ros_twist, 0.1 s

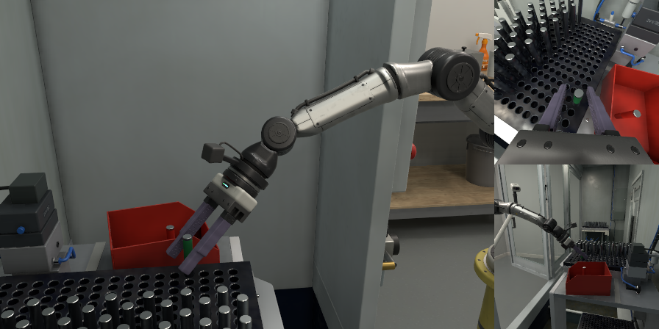R 681 126 1037, 66 30 -69, 41 -91 0, 40. Camera 645 735 1431, -10 -92 -37, -99 11 0

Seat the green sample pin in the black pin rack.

twist: {linear: {x: 0.001, y: -0.004, z: 0.000}, angular: {x: 0.00, y: 0.00, z: 0.00}}
gripper: {position: 0.000}
